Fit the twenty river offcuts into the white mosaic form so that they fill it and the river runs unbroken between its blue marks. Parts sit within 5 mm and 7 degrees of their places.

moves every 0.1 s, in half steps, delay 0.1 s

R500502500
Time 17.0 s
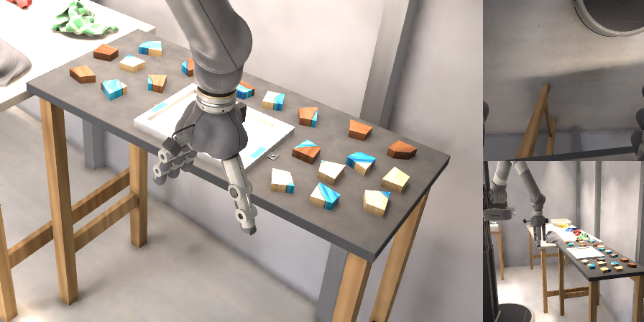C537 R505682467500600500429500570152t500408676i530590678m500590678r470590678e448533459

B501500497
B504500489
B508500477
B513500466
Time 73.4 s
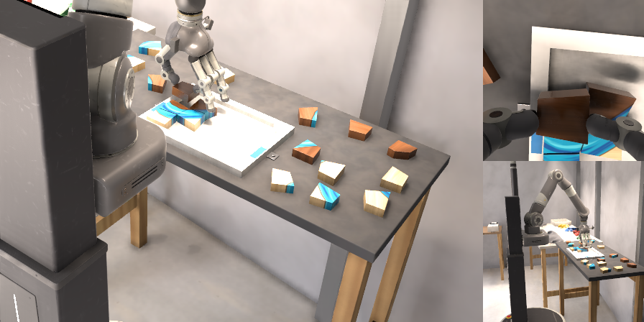C537 R488718614500600500585500448045t500464658i530595676m500532660r470595677e462575555

hold
hold
hold
R500504500506502497500
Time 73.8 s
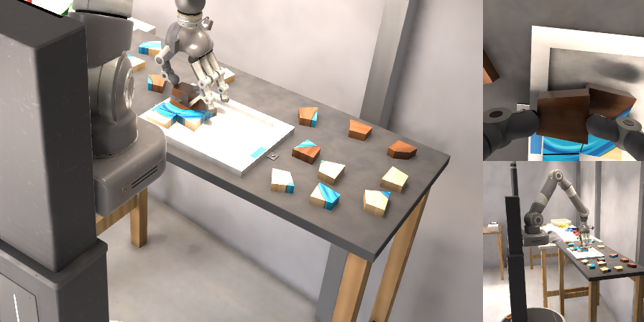C537 R488718614500600499586500448045t500464658i530595676m500532660r470595677e462575556

R500508500510502494500
R501512498
R501516498503500499500
R506516494
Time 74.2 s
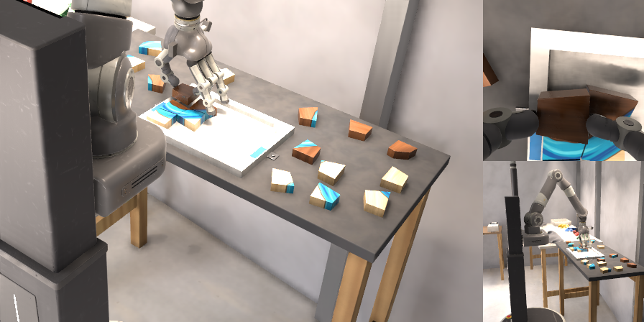C537 R488720614502600504585500447045t500464658i530595676m500532660r470595677e461574555

R507512488
R503512490
R502514497
R500514500
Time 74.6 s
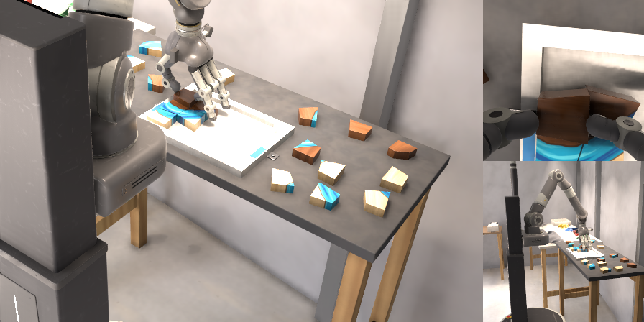C537 R489723612502600505585501447045t500464658i530595676m500532660r470594677e462575556

R498512499
R498510499
R500508500
hold
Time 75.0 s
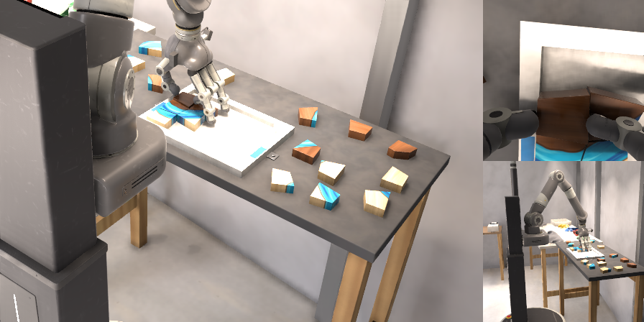C537 R488725612502600504585501447045t500464658i530595676m500532660r470595677e463576557

hold
hold
Rt500503499m500495499
Rt500500501m500499500
R500498500m500501500
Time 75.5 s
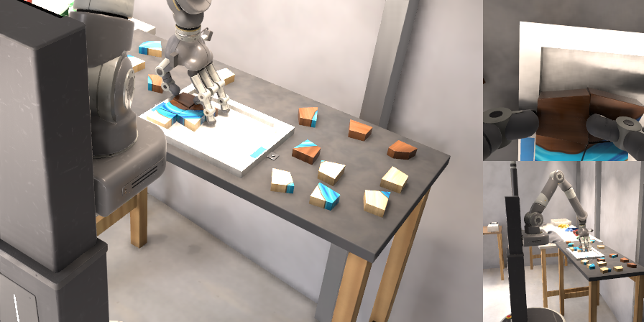C537 R488725612502600505585501447045t500464658i530595676m500532660r470595677e463576557

R500494500
R498486503500496500500i500502499r500502499
R494480510500490500500t500500499i500516492m500502500r500516491
R486478531500474500500i500519489r500519489
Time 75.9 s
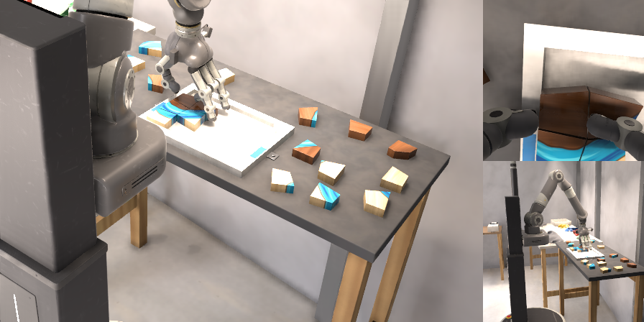C537 R488722613502600505587501450046t500464659i530599675m500533660r470598675e462575555

R476480560498452499500i500517489r500519488
R466486589497430501500i500512491r500515489
R458492607497414501500i500512491r500512491
R454498612497408501500i500509493
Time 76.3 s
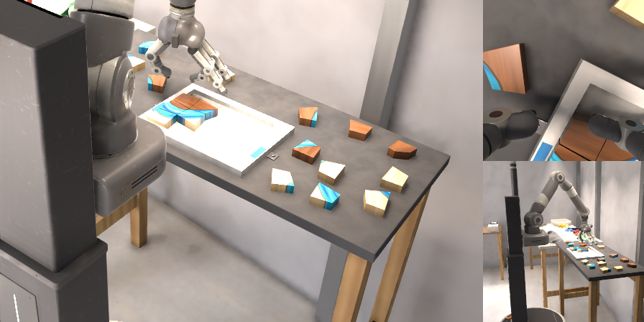C537 R481718631500600503600500498047t500464658i530619662m500534660r470620661e463579561

R452500616498406499500t500499500r500504497
R452502616500408500500i500502498r500501499
R451502618500406500500
R455504615500408500500i500503497
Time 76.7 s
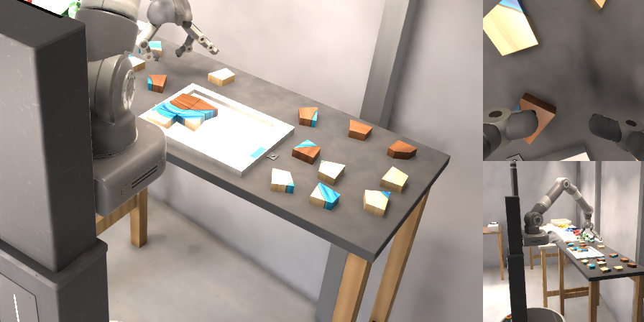C537 R471717653499600501582500558048t500464658i530622659m500534660r470624658e465589571

R455504611501412498500r500502498
R458506603501418498500
R461508593501424498500i500504496
R469512577503438499500
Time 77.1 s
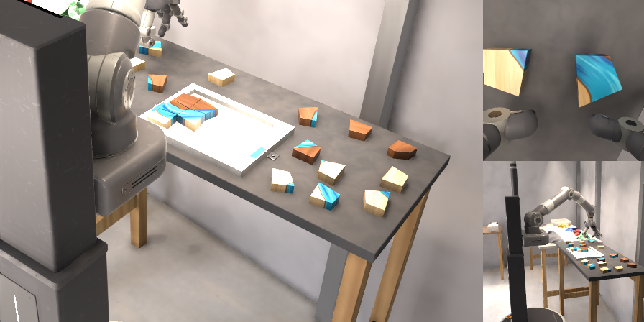C537 R462718677499600499529501596048t500463658i530622660m500534660r470623659e465608585

R480512549503462499500
R494510522503482499500
R498506508
R498504503
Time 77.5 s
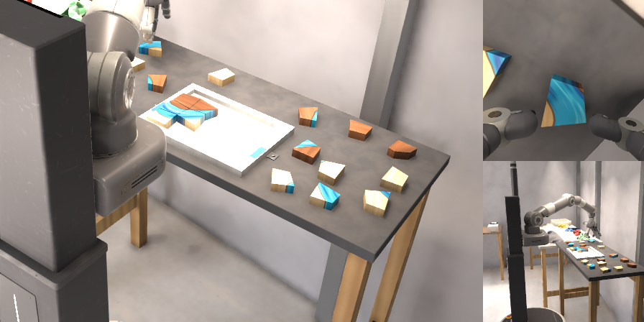C537 R458720686500600499503501600048t500463658i530622659m500534660r470623659e462622592

hold
hold
hold
R500510500
R500518500
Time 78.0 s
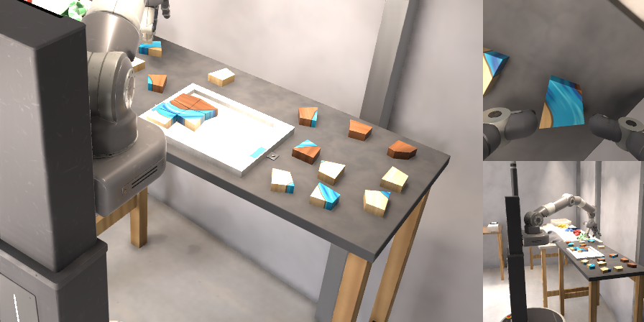C537 R458721686500600500503500600048t500463658i530622659m500534660r470623659e462623592

R502526501
R503528499
R501524498
R500518500t500500501i500503498r500502498
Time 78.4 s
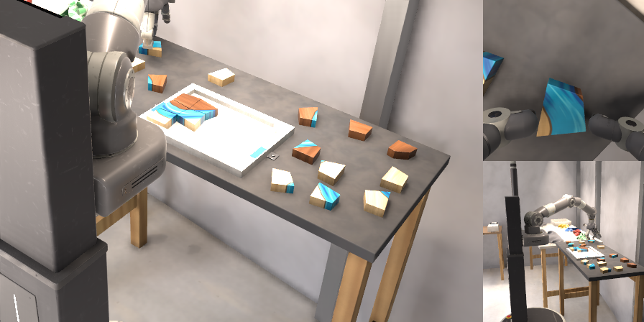C537 R458726686500600500503500600048t500463658i530622659m500534660r470623659e462625593

R500512500t500502500i500502498m500497499r500501499
R500508500t500503500i500502498m500497500r500502498
R501504498t500504500m500495500
Rm500495500
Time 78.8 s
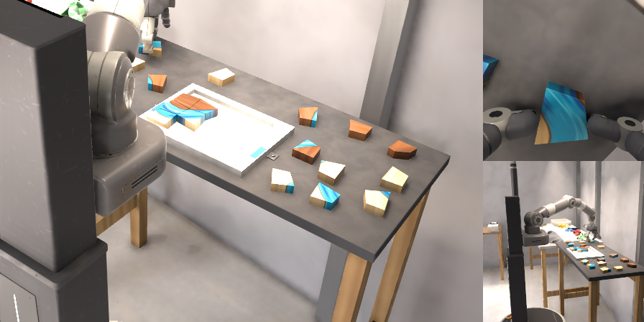C537 R458728686500600500503500600045t500465658i530624658m500533660r470622660e462626593

Rt500505500
R500502500500502500500t500503499i500499501m500497499r500502498
Rt500505498i500494505m500494497r500499501
Rt500507497i500493506m500490496r500495504
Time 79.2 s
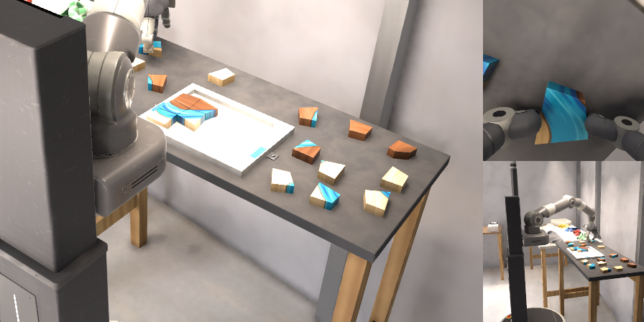C537 R458728686500600500504500600041t500467659i530624657m500531661r470622660e462626593

R500500500i500492506r500492506
R500494500i500492506r500491507
R500480500i500492506m500489496r500492506
R503468495t500507497i500492505r500492505
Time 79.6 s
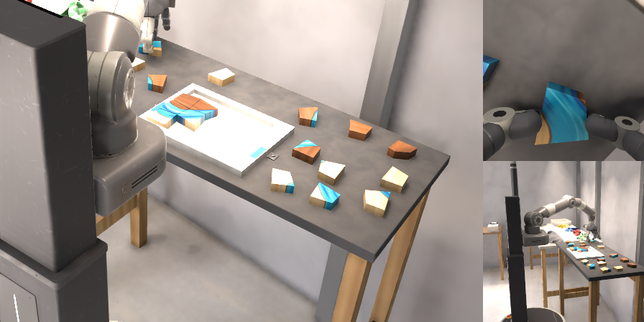C537 R458727686500600500504500600041t500467659i530614665m500531661r470613667e462625593

R513460478500502500500i500492505r500496502
R525460457500506500500i500492505r500498501
R540466433500512500500i500492505r500495503
R552478412500516500500i500492505r500493504
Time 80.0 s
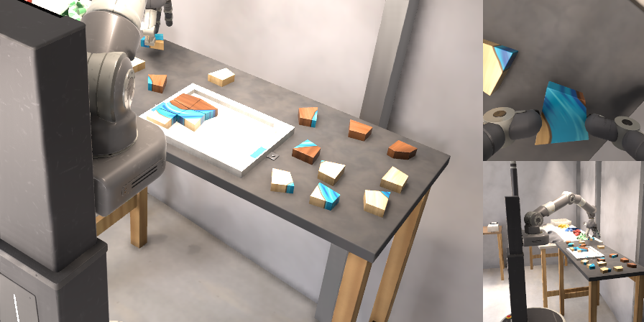C537 R461719681500600500506500600041t500467659i530606671m500531661r470607670e464615589

R560488398500518500500e542408437
R562496390499518502500
R564500387497518501500i500499500r500497501
R564502387497518501500
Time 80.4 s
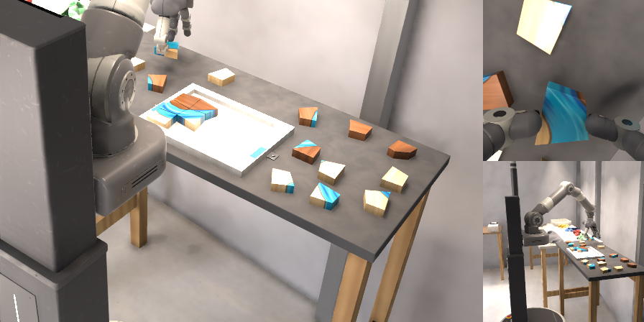C537 R473716660500600502519498598041t500467659i530598675m500531661r470601674e473595575

R563502389497518501500r500497501
R566502388497520501500i500498500r500496501
R566502388498520499500
R566502388498518499500i500497501r500498501
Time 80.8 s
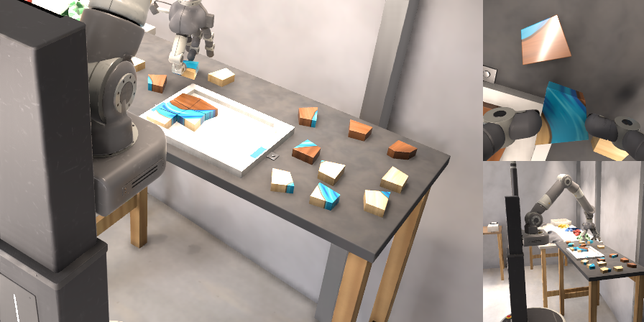C537 R488716635500600501533499594041t500467659i530597675m500531661r470597675e478582561

R566502388497518501500
R563504389497520501500
R557506399498518499500
R549508413498514499500
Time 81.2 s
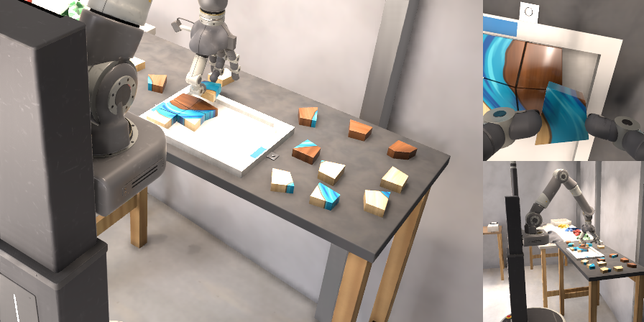C537 R502716610500600501547499588041t500467659i530595676m500531661r470595676e481574547

R535510441497510501500
R518512469
R507510488498502499500
R502506497
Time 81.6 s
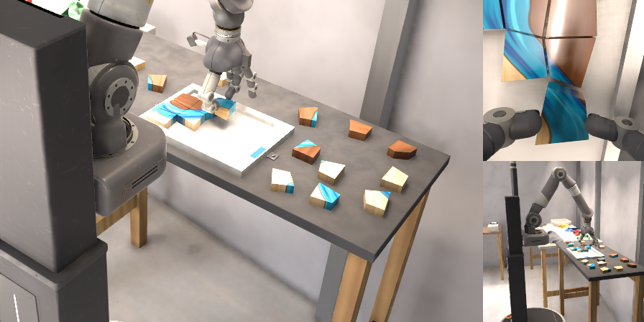C537 R510718596500600500554500584041t500467659i530594676m500531661r470595676e484572542

hold
hold
R502506501502500504500
R502510501503498506500
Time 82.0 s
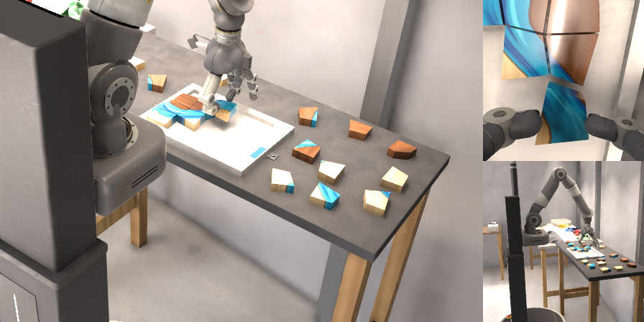C537 R510718596500600500554500584041t500467659i530594676m500531661r470595676e484572542

R502514501
R499516502
R495514501
R496512500
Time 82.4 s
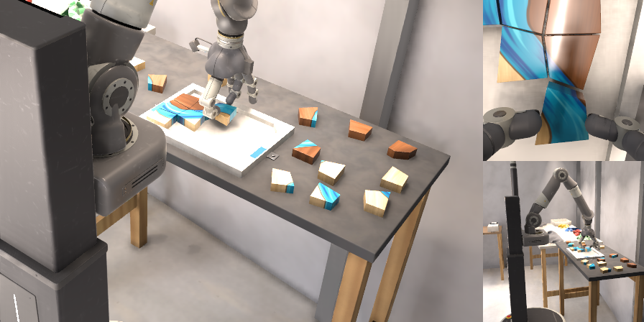C537 R510721597498600501553500585041t500467659i530594676m500531661r470595676e487573542

R497514501
R499514502
R500516500
R500518500
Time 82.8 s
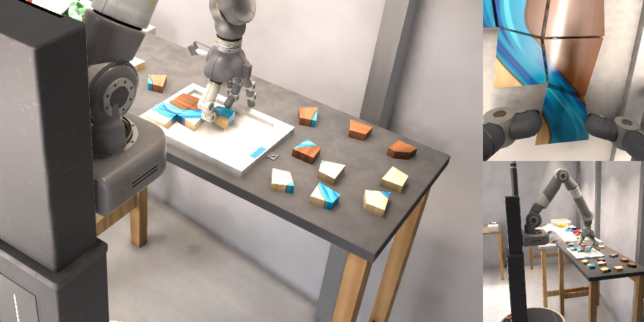C537 R510724597498600501553500585041t500467659i530594676m500531661r470595676e488575545

R500514500
R498510499
R499508497
hold
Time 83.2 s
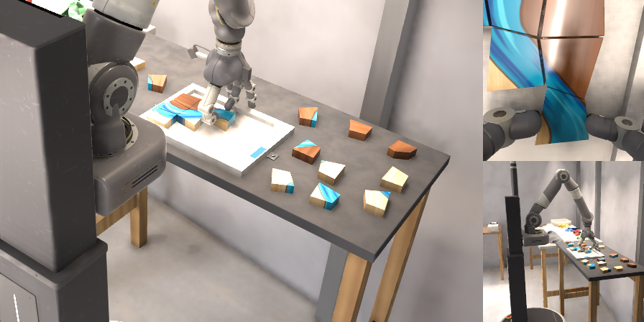C537 R510725597498600503553499585041t500467659i530597675m500531661r470597675e488575545

hold
Rt500506498i500498501m500492497r500498501
Rt500502499i500499500m500497499r500499500
Rt500499500i500499500m500501500r500499500
Rt500497500i500499500m500502500r500499500
Rt500496500i500499501m500504500r500499501
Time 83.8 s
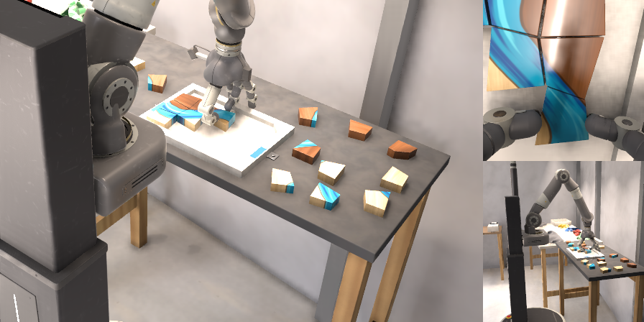C537 R510726597498600502553499585041t500467659i530597674m500531661r470597675e488575545

Rr500499501
hold
hold
Ri500497501r500497501
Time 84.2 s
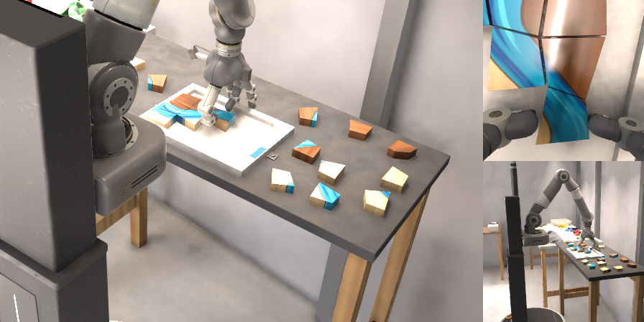C537 R510726597498600502553499585048t500464659i530599674m500535661r470599674e488575545

R498498499i500496502
R499490497r500497502
R506482494500504500500i500496502r500497502
R516478489500508500500i500498501
R541476471500516500500i500513493r500513493
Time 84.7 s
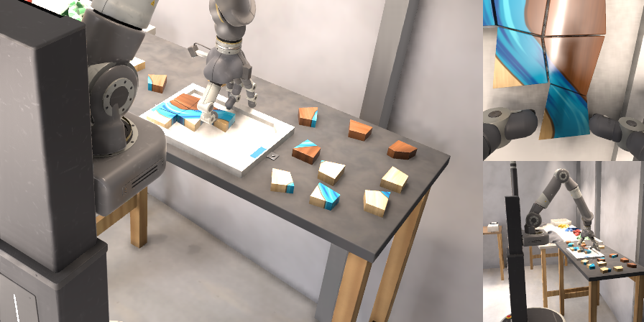C537 R510723596498600502554499584049t500463659i530595676m500535661r470596676e487574544

R564480450500526500500i500520489m500499499r500520488
R585486432500534500500t500500499i500522486r500520487
R594494423497540501500i500516489r500515489
R599500419497542501500i500511491r500511491
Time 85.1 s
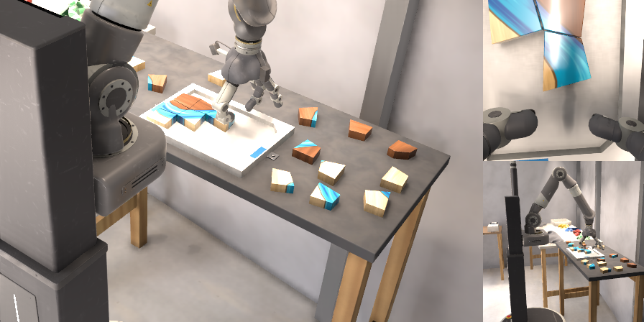C537 R523718586498600502569499573048t500463659i530613666m500534660r470613666e489571537

R601502420498542499500
R599502419498540499500i500503497r500504496
R598502421498542499500i500502498r500502498
R598502421498542499500
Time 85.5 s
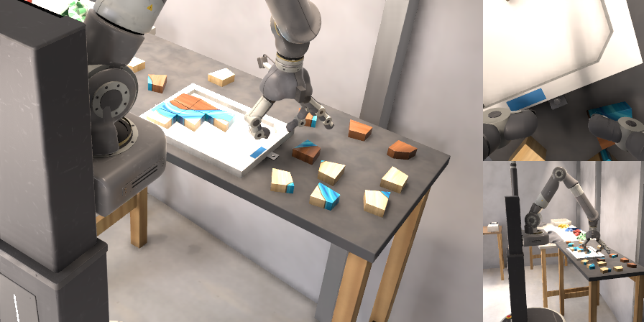C537 R545718568498600502588501547048t500463658i530623658m500534660r470623658e496573531

R600502417498542499500
R602502418498540499500r500501500
R598502421498540499500
R597504423498542499500e545526475
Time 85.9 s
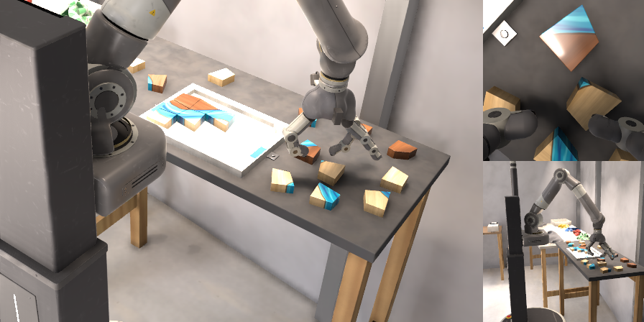C537 R568718550499600501599501516048t500463658i530624657m500534660r470625657e506577527

R597504423498540499500e548530475
R588508429500536500500e543532482
R572512441501530498500
R546514462499520497500
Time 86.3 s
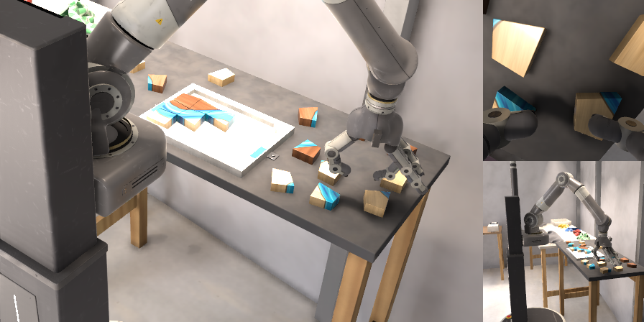C537 R589719533498600501599502486048t500463658i530624657m500534660r470625657e517584522

R523512481499510497500
R508508495
R502504501
R500502500
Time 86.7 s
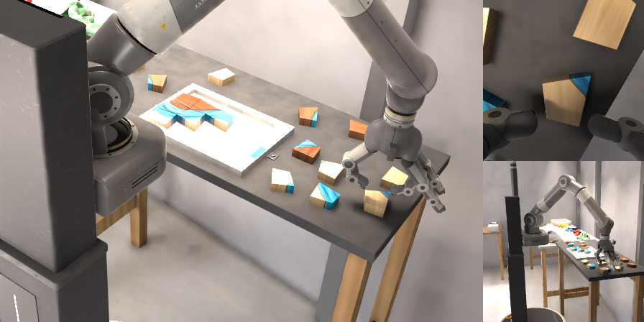C537 R595721528499600501597501476048t500463658i530624657m500534660r470625657e521588521

hold
hold
R499502502
hold
hold
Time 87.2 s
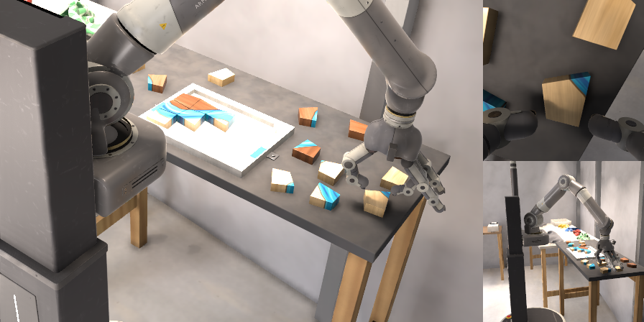C537 R595721528499600501597501476048t500463658i530624657m500534660r470625657e521588521

R501510503498500499500
R501518503
R501524503
R501526503
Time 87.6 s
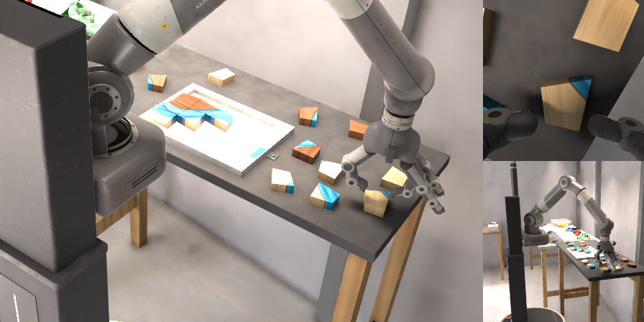C537 R596724528500600500597500476048t500463658i530624657m500534660r470625657e522590522

R500524500
R500518500t500500501
R500512500t500502500i500499501m500497499r500499501
R498508499i500501500m500498500r500500499
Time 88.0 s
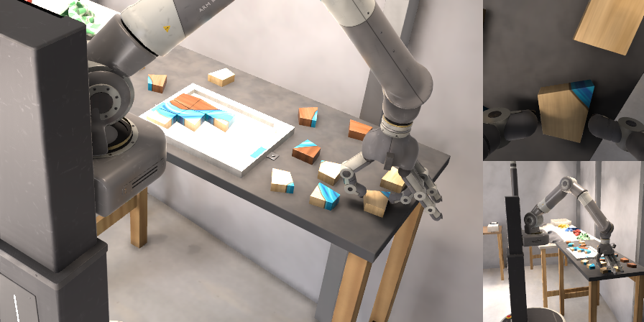C537 R596727528500600500597500476048t500463658i530624657m500534660r470625657e524591522

Ri500499501m500497499r500499501
Rt500504498i500494505m500494498r500496503
Rt500499500i500499500m500499500r500502498
Rt500503500i500498502m500495500r500501499
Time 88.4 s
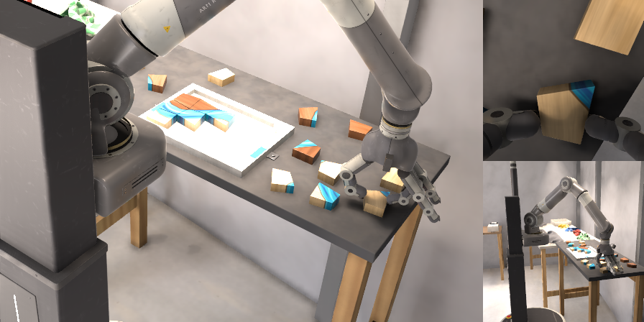C537 R595728528500600500597500476041t500466657i530621660m500530659r470621660e524592522

Ri500503497m500499501r500503497
Rt500505499i500498502m500496499r500497503
Rt500507498i500492506m500492497r500492506
R502502501t500507498m500491497
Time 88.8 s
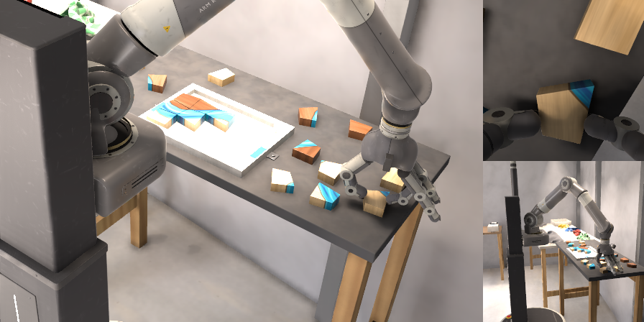C537 R595728528500600500597500476041t500466658i530621659m500530660r470622659e524592522

R502498501t500508498i500492506m500490497r500492506
R500488500i500492505m500490496r500492505
R497476501i500492505r500492505
R489466507500496500500i500492505m500489496r500492505
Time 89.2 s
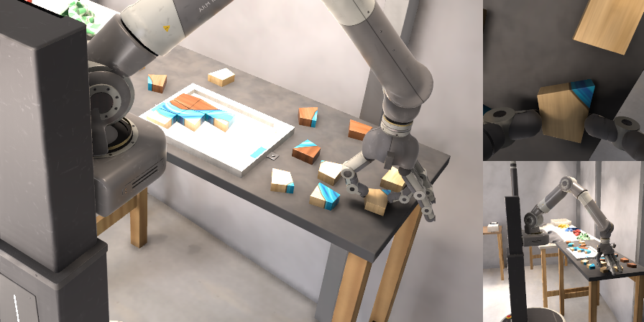C537 R596726528500600500597500476040t500467658i530611667m500530660r470611667e524591522

R475460515500490500500i500492505r500492505
R455464529500482500500i500492504r500492505
R433472542499474502500i500492504r500492504
R418482552497470501500i500493504r500493503
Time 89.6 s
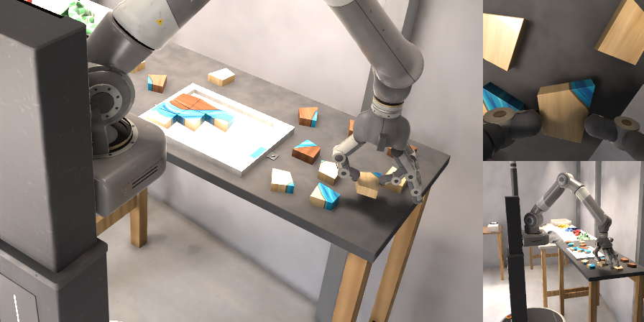C537 R588718533500600500599500486040t500467659i530601673m500530660r470602673e517584522

R412494555500468500500
R412500555500468500500i500496502r500497502
R412502555499468502500
R411502557499466502500
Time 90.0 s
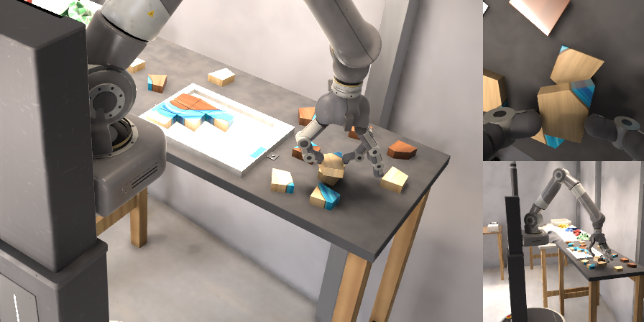C537 R566716547501600500599499514040t500467659i530595676m500530660r470596676e503575525

R411502557499466502500
R411502557501468503500
R411502557502468501500
R412502555500466500500
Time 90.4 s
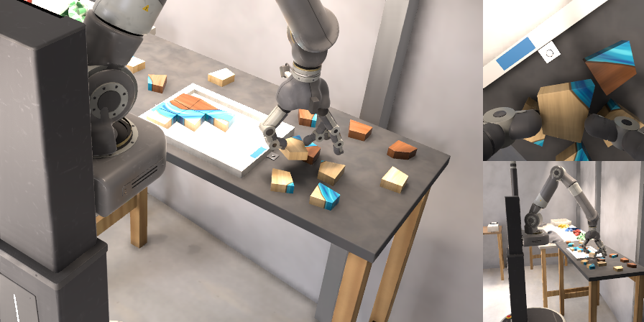C537 R549716558500600500593500536040t500467659i530594676m500530660r470595677e496571527

R412502555499466502500
R411502557499468502500
R412502555501468503500
R411502557502468501500
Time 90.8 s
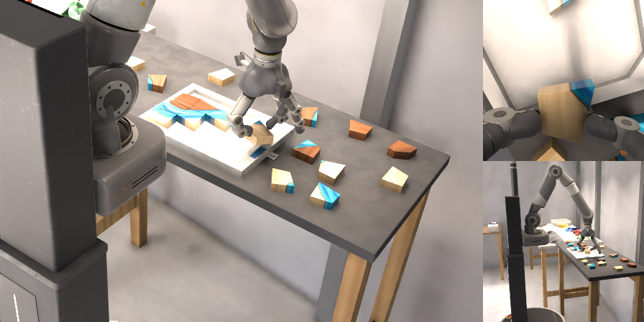C537 R529716570501600499581500559040t500467659i530594676m500530660r470595677e487568530

R412504555500468500500
R418506552500468500500
R427508545501472503500
R447510534501480503500
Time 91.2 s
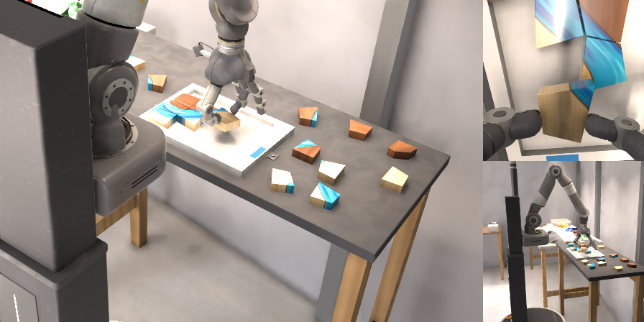C537 R509717583501600500562500578040t500467659i530594676m500530660r470595677e480567534

R469512521502488501500
R488510509
R496506502
hold
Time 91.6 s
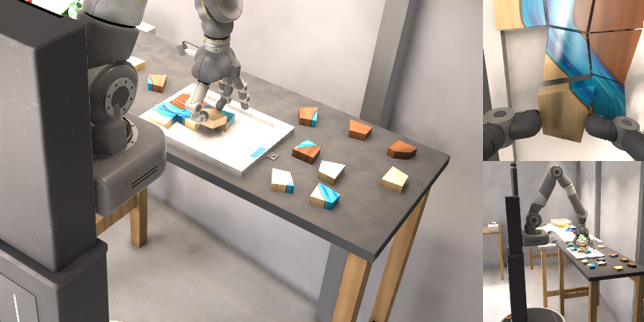C537 R504718586500600500558500581040t500467659i530594676m500530660r470595677e479568537

hold
hold
R499504497498500499500
R500508496497502498500
R499512497497502498500
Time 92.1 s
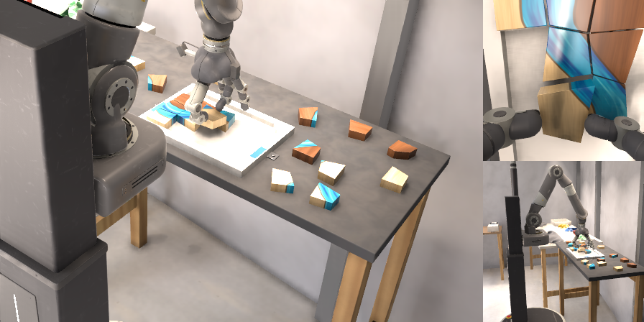C537 R504719585501600499559500581040t500467659i530594676m500530660r470595677e479568537

R500514500
R499514502
R499514502
R501514503
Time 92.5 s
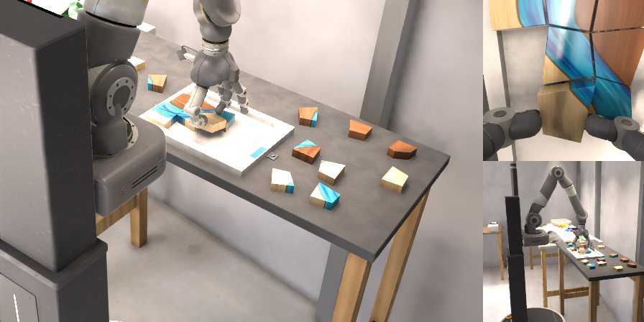C537 R504721585501600498559501581040t500467659i530594676m500530660r470595677e480569539

R501514503
R499514502
R497514501
R497510501
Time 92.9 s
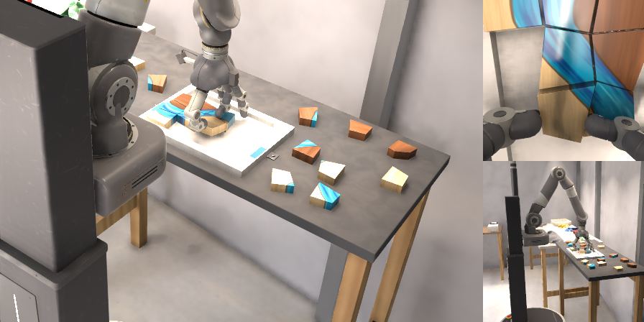C537 R504724586501600498559501581040t500467659i530594676m500530660r470595677e481571541

R500506500
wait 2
R500502500
hold
Rt500505498m500492497
Rt500502499m500497499
